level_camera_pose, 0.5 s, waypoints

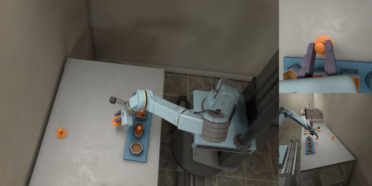R -37 1155 575, -62 79 -3, -8 -2 100, 18. Base. Camera 1276, 5 85 52, 100 -6 0
R491789394438579497492498600018 B500500500

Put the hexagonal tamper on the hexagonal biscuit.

R511789367439579490482498598009
